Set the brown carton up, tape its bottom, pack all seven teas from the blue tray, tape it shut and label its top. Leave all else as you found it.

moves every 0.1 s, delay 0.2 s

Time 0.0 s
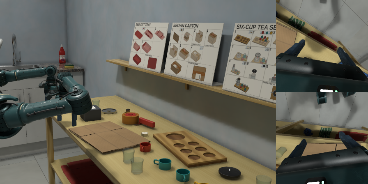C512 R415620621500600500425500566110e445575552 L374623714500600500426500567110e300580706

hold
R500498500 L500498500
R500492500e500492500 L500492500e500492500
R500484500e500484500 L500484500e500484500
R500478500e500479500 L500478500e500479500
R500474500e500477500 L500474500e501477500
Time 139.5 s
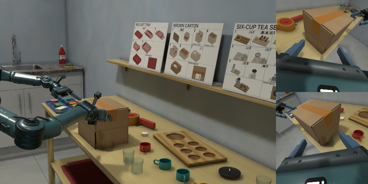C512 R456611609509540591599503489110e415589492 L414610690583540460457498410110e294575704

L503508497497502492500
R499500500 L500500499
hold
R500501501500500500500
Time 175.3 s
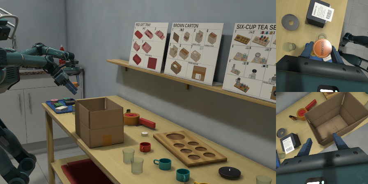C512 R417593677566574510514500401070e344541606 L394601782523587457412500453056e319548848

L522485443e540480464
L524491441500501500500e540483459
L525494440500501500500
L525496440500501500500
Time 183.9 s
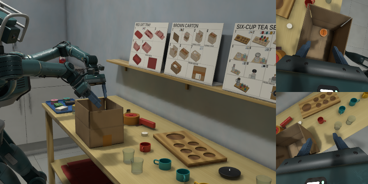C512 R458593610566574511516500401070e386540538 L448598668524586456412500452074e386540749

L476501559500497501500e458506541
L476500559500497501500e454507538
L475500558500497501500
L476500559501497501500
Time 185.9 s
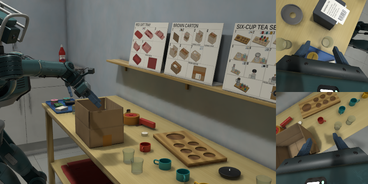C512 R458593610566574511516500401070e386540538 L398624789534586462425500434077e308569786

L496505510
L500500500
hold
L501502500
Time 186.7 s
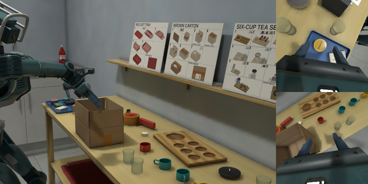C512 R458593610566574511516500401070e386540538 L393635801534586463427500432077e311567787

L501523499
L500520500
L500512500
L500504500
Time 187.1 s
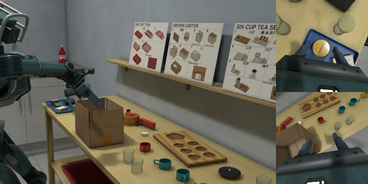C512 R458593610566574511516500401070e386540538 L394645801534587463427500432077e316567788

hold
L500500500500500500497
hold
L500500500500500500497
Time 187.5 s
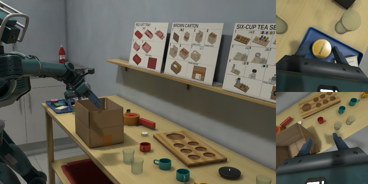C512 R458593610566574511516500401070e386540538 L394648801534587463427500432077e317566788

L500500500500500500497
L500500500500500500497
L500500500500500500497
L500500500500500501497
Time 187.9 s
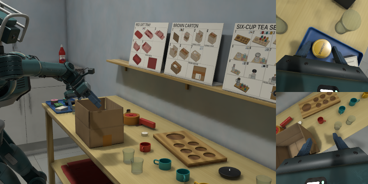C512 R458593610566574511516500401070e386540538 L395648801534587463427500432071e317566788

L500500500500500500497
L500500500500500500497
L500500500500500500497
L500500500500500500497
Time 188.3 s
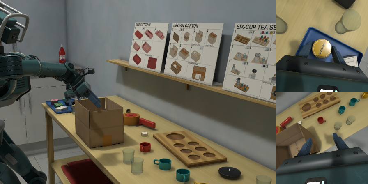C512 R458593610566574511516500401070e386540538 L395648801534587463427500432065e317566788

L500500500500500500497
L500500500500500500497
L500500500500500500497
L500500500500500500497
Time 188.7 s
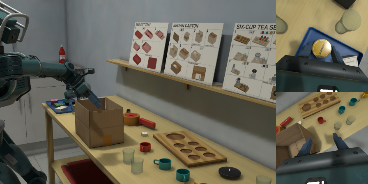C512 R458593610566574511516500401070e386540538 L395648801534587463427500432059e317566788

hold
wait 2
L500486499
L501471499
L502465495
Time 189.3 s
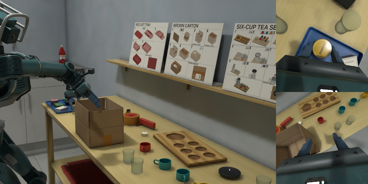C512 R458593610566574511516500401070e386540538 L394648801534587463427500432056e317566788

L505466488
L510466473500501500500
L515465458500503500500
L518465451500503500500
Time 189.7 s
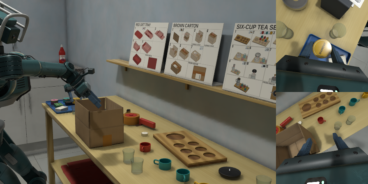C512 R458593610566574511516500401070e386540538 L396633797534587464427500432056e311567787

L519466449500503501500
L519466448500503501500
L518466447500503500500
L518466448500503500500
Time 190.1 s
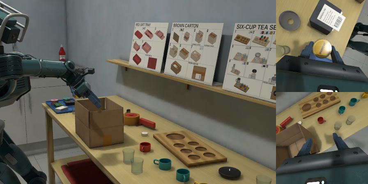C512 R458593610566574511516500401070e386540538 L403618775532587462423500436056e310567787

L519466448500503500500
L520469448500503500500
L520472446500503500500
L521478445500504500500e540479496
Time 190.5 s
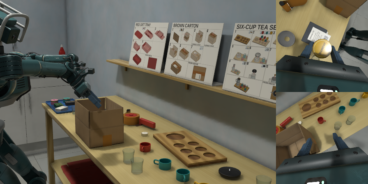C512 R458593610566574511516500401070e386540538 L411603753530587462421500439056e319563788

L523483444500504500500e545477492
L525489443500503500500e548478488
L525495442500503500500e549482484
L526497442500504499500e551482478
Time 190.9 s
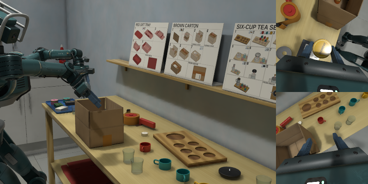C512 R458593610566574511516500401070e386540538 L422594725527588460417500444056e342552785

L526498441500504499500e551483473
L526498442500503500500e550485468
L527497441500503500500e548487463
L527497441500503499500e546489458
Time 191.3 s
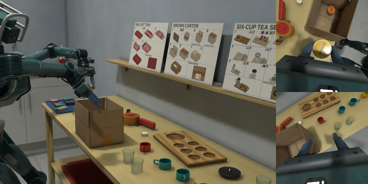C512 R458593610566574511516500401070e386540538 L431594702525588459414500448056e359546777

L527497441500504499500e543493455
L527497442500504500500e539496452
L527498441500503500500e535497448
L527498441500503499500
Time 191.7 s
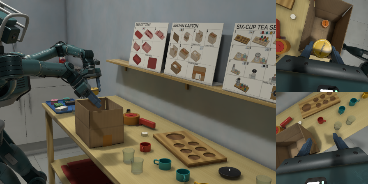C512 R458593610566574511516500401070e386540538 L442592677522588458412500453056e379541759

L525497445500503499500
L516498466
L507499489
hold
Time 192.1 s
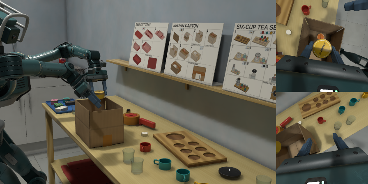C512 R458593610566574511516500401070e386540538 L453591652520588458410500457056e393541736

hold
hold
L500500501500501500500
L504505492
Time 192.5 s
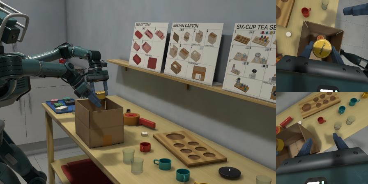C512 R458593610566574511516500401070e386540538 L453591652520588458410500457056e394542733

L512515477498500499500
L514527470
L512535475498499499500
L507541484
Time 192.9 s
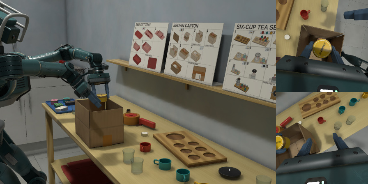C512 R458593610566574511516500401070e386540538 L457596645520587456409500458056e396544729

L503547494499500499500
L500552499
L500553501
L499549500
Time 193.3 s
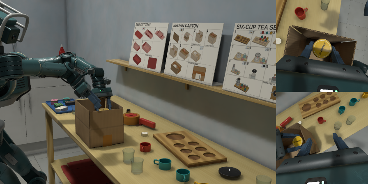C512 R458593610566575511516500401070e386540538 L459617640521587455410500457056e400557722

L499543500
L500533500
L500525500
L500515500
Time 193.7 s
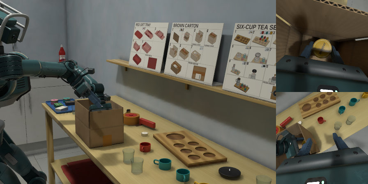C512 R458593610566574511516500401070e386540538 L459635640522587455410500457056e401566720

L500506500
hold
hold
L500500500500500500500
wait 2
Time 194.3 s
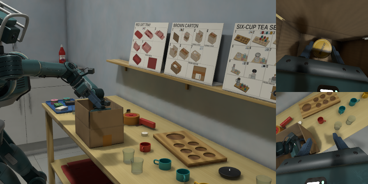C512 R458593610566574511516500401070e386540538 L459639640522586454410500457056e401570719

hold
L500500500500500500515
hold
hold
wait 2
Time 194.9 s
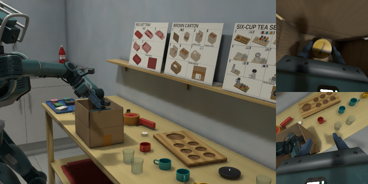C512 R458593610566574511516500401070e386540538 L460639640522586454410500457067e401570719

hold
L500480500501500501500
L500460501
L500449501
L500450500
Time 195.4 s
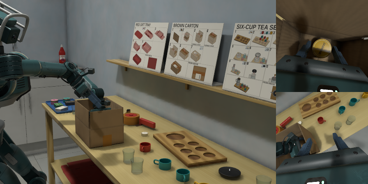C512 R458593610566575511516500401070e386540538 L459637640521587455410500457071e401568720

L501449499
L500450500
L497455506
L492463515
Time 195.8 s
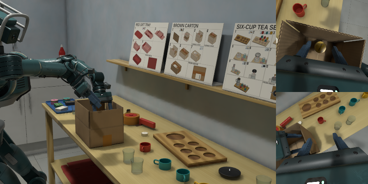C512 R458593610566574511516500401070e386540538 L459612640521587455410500457071e400554722

L483478531
L474491546501499501500e482484549
L469498554502499501500
L468500556502500501500
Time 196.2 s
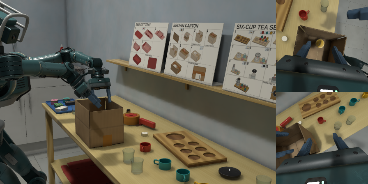C512 R458593610566574511516500401070e386540538 L455599647521587455410500457071e397548730

L468501557502500502500
L468501557
L467500557502500502500
L467501557502500502500
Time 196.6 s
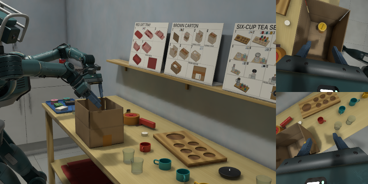C512 R458593610566574511516500401070e386541538 L440598673521588458410500456071e381544759

L467501557502500502500e454504539
L468501556502500502500
L467500557
L467501557502499502500
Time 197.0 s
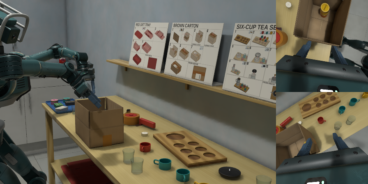C512 R458593610566574511516500401070e386540538 L426598698520590460410500456071e361547776

L467500557
L467500556502500502500
L467501557
L468503556502500502500
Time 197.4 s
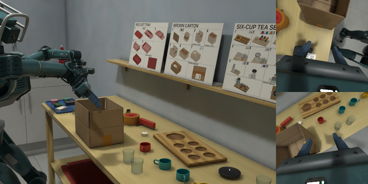C512 R458593610566574511516500401070e386540538 L414598719519591462411500454071e343552785

L468507556
L469511555502500502500
L469516555
L470520553502500501500e463518493
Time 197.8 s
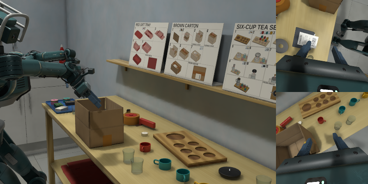C512 R458593610566574511516500401070e386540538 L401599743518592465411500454071e321561788

L470524553502499501500e467518492
L471525552502499501500e470517491
L470526552502500502500
L470526551
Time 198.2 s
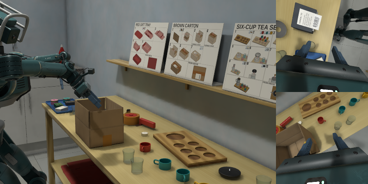C512 R458593610566574511516500401070e386540538 L386608769517593467412500453071e301571784

L470526552502500501500
L470525552502499501500e489506495
L471525552502499501500e494505497
L471525552502500501500e498501499
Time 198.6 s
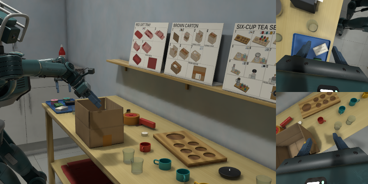C512 R458593610566574511516500401070e386540538 L375618789516594469412500453071e295573782

L470525551502500501500e502498501
L473523548502499501500e507498503
L483515531
hold
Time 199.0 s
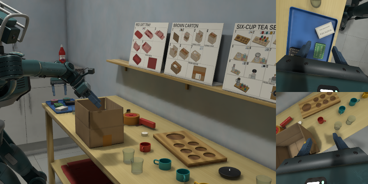C512 R458593610566574511516500401070e386541538 L362629811515595471412500453071e293574781

hold
hold
hold
hold
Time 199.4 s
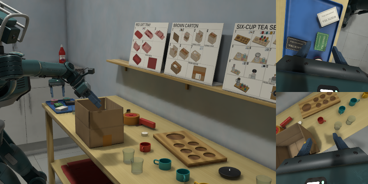C512 R458593610566574511516500401070e386541538 L357632819515595473412500452071e295573782

hold
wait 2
L502514496500500500497
L503528492
L502531493
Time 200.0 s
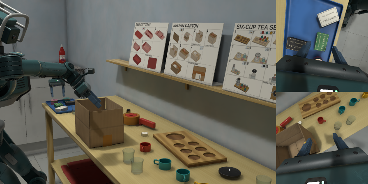C512 R458593610566574511516500401070e386541538 L358633819515595473412500452071e295573782

L501526496500500500497
L501523498
L500521500
L500512501
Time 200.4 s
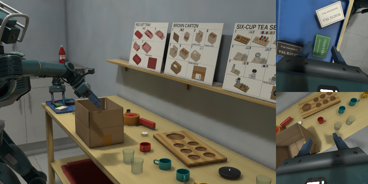C512 R458593610566574511516500401070e386541538 L359645816515595473412500452065e296573783

L500504500
L500500500
L500500500501500500497
hold
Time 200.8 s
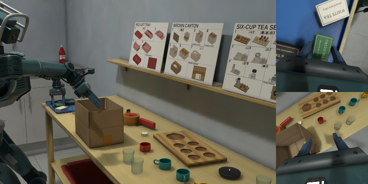C512 R458593610566574511516500401070e386541538 L359650816515595473412500452065e298573783

hold
L500499500500500500497
hold
L500500500500500500497
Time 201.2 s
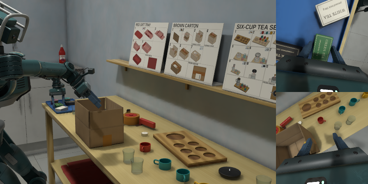C512 R458593610566574511516500401070e386541538 L359650816515595473412500452059e298573783

hold
L500500500500500500497
L500500500
L500500500500500500497
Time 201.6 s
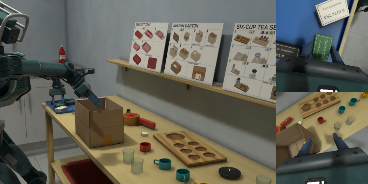C512 R458593610566574511516500401070e386541538 L359650816515595473412500452053e298573783

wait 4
L500485500
L501470499
L504463493
L508464484499500500500e491504496
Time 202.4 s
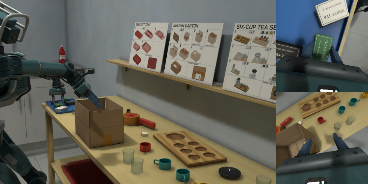C512 R458593610566575511516500401070e386541538 L359648816515595473412500452052e297573783

L518465469
L525466455498501499500
L528467447
L529467446e504499502
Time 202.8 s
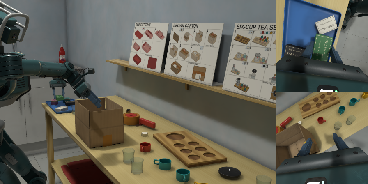C512 R458593610566574511516500401070e386540538 L363632809515595473412500452052e293573781

L530467445498500499500e509500504
L529466445e514497506
L529467446498501499500e519494508
L530467446498501499500
